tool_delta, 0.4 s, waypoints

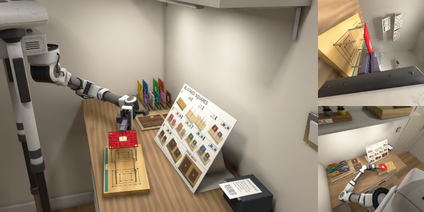R -157 596 1162, -11 13 -99, 2 -99 -13, 4. Base. Camera 702, 0 38 92, 100 0 0

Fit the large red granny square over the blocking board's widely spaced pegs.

R500489501500500500496 B500500500
